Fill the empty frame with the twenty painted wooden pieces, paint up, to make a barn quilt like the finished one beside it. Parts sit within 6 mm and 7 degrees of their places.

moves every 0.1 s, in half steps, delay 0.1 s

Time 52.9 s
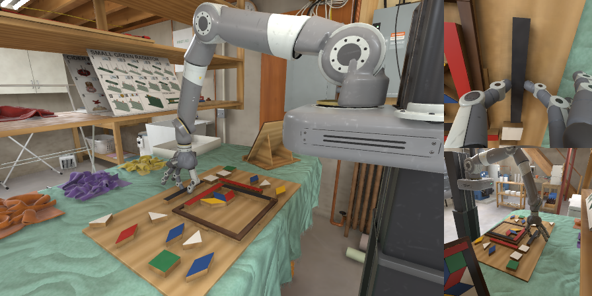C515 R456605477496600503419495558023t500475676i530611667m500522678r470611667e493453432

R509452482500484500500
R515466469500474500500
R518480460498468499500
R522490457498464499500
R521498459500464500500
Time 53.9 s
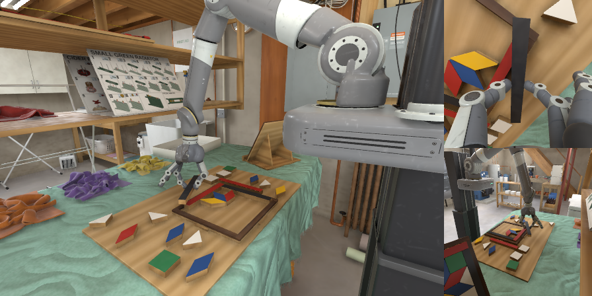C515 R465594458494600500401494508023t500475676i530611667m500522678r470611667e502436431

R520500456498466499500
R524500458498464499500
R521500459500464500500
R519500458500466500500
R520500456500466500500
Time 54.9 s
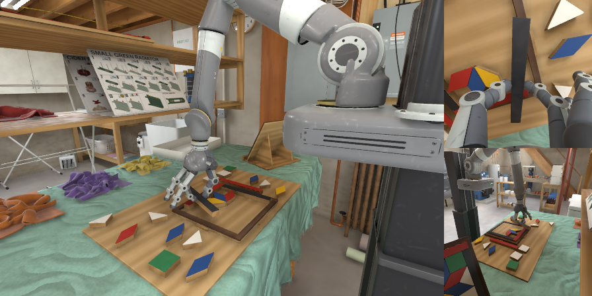C515 R477594433495600497420494440023t500475676i530611667m500522678r470611667e505429428

R518502460500466500500
R517504464500470500500
R515506469501476498500
R510506480500484500500
R506506490500492500500
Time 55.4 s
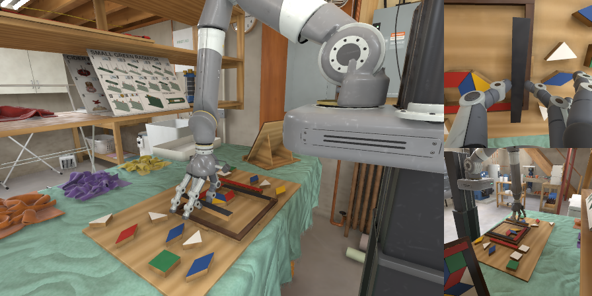C515 R481595423497600496440495420023t500475676i530611667m500522678r470611667e502429424

R503508497500496500500
R500510500
R500510500
R500506500
R500502500
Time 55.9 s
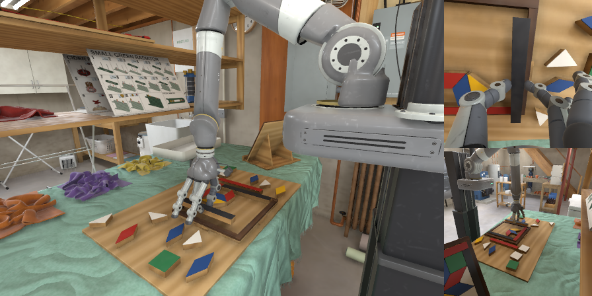C515 R482597423497600496442494418023t500475676i530611667m500522678r470611667e501431424

hold
hold
R501502498
R501506498
R501516498
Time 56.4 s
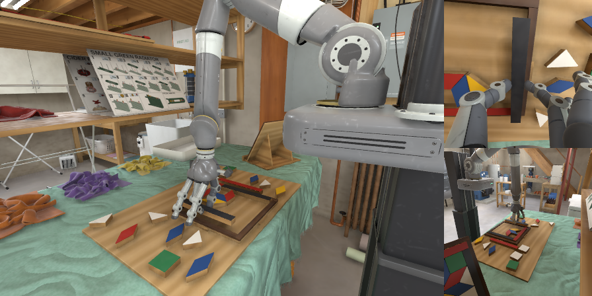C515 R482598422497600496442494419023t500475676i530611667m500522678r470611667e501431424

R500524500
R499522502
R499516502
R498508499
R496502500502502501500
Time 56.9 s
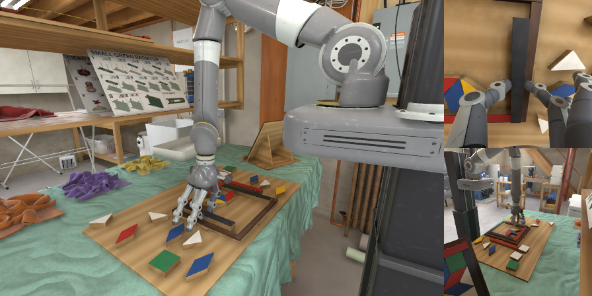C515 R482603423497600496442494419023t500475676i530611667m500522678r470611667e497436425

hold
hold
hold
Rt500501500m500498499
R500498500t500499500m500499500
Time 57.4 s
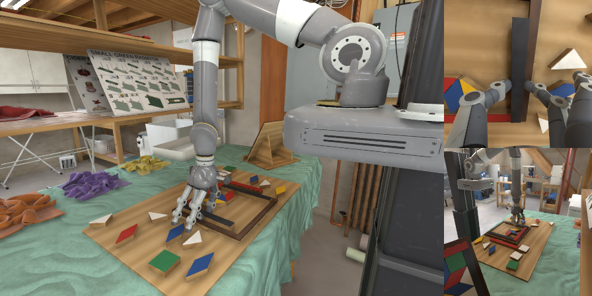C515 R481603423496600496441495419023t500475676i530611667m500522678r470611667e497436424

R500496500t500498500m500502500
R500492500t500497500m500503500
R500480500
R500470500t500497500i500506496m500504500r500506496
R496470494500506500500t500492500i500509493m500510500r500509494
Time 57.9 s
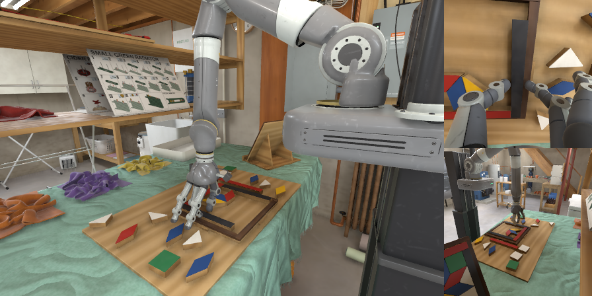C515 R481600423496600496442495419029t500472676i530611667m500525679r470611667e498434423

R487476488500514500500i500510492r500511492
R480486479498524499500i500508494r500508494
R476492473498530499500i500505496r500506495
R476496473500534500500i500503498
R474498474500534500500i500501499
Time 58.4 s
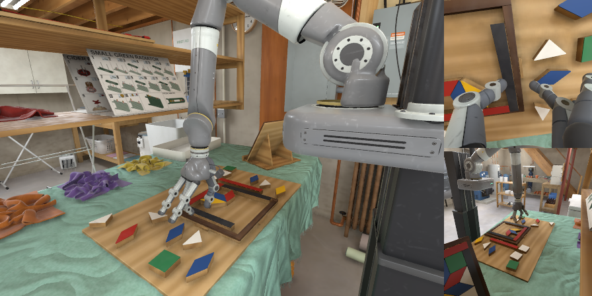C515 R477595418496600497426495433046t500465676i530623658m500534679r470623658e499429419

R472500474500532500500
R474500474500532500500
R476500473500532500500
R474500472500532500500
R474500472500532500500
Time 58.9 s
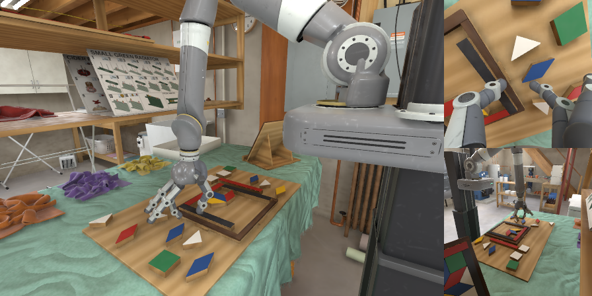C515 R469595410495600498409495460046t500464676i530624657m500534679r470624657e494429409

R474500472500534500500
R474502472500534500500
R474504474500532500500
R477510478500526500500
R481514482499522502500
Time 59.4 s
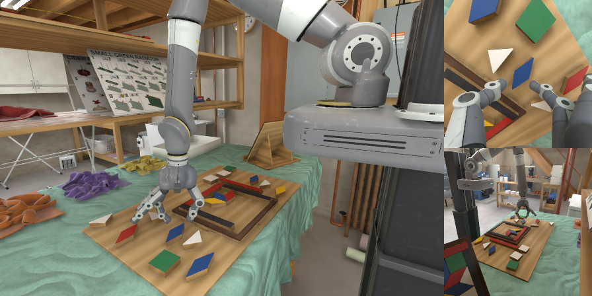C515 R462596403495600500401495491046t500464676i530624657m500534679r470624657e490431398

R487514488499514502500
R496516494500508500500
R499514497
R499510497
R500506500
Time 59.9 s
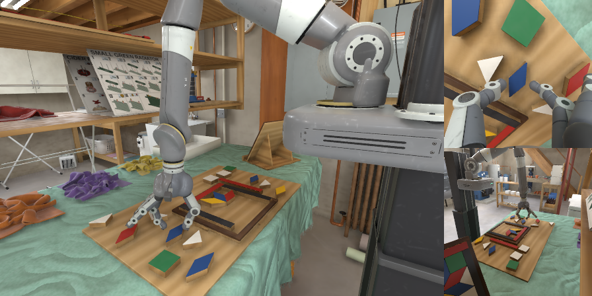C515 R460600400495600500400495500046t500464676i530624657m500534679r470624657e487435394

hold
hold
hold
R500514500500498500500
R500528500500496500500t500505500m500495500
R500528500m500494500
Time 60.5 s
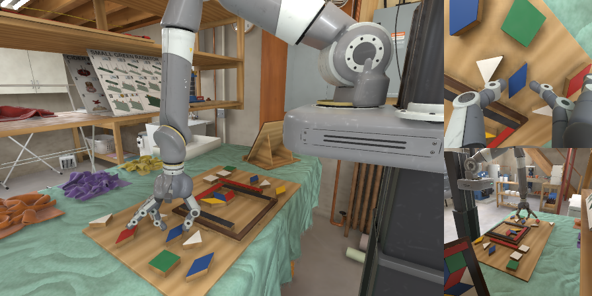C515 R460602401495600500400495500046t500464676i530624657m500534679r470624657e486437395

R502520501t500505500m500494500
R502510501t500505500m500494500
Rt500502499i500499501m500495498r500499501
R500500500i500496504r500496504
Ri500494505m500496498r500494505
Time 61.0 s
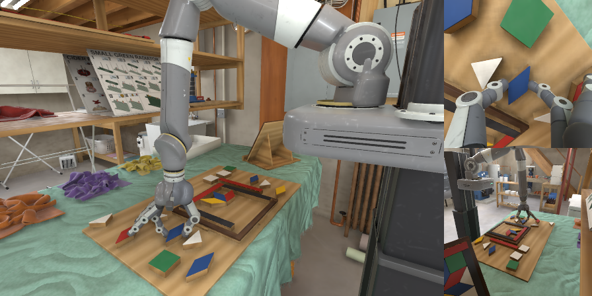C515 R460606401495600500400495499038t500469676i530624657m500530679r470624657e484441396

Ri500495504
hold
Ri500497502r500497502
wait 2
R500478500
R501456503500502500500
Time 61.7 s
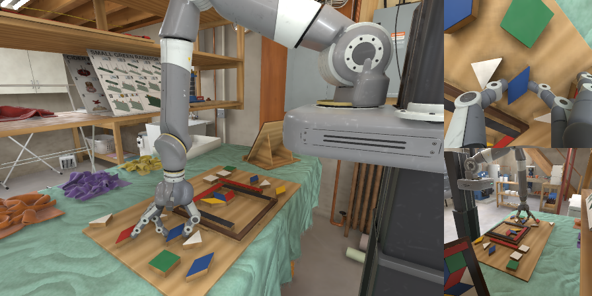C515 R460606401495600500400495499038t500468676i530616664m500529678r470616664e484441396

R513448516500508500500
R529454531500516500500
R542468551500526500500
R556482566498534499500
R560492571498538499500
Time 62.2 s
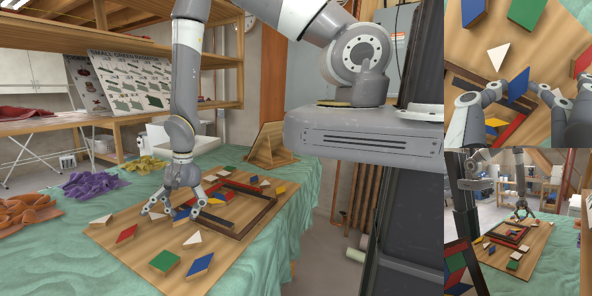C515 R469594411494600501402494518038t500468676i530616664m500529678r470616664e493429403

R560498571500538500500
R560500571501536498500
R558502569501536498500
R551504561500532500500
R541508549500524500500
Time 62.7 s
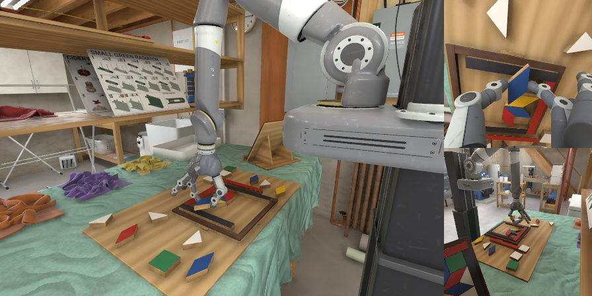C515 R485594430495600502414495551038t500468676i530616664m500529678r470616664e502428421

R528508533501516498500
R515508517501510498500
R506510507
R503510503
R500508500
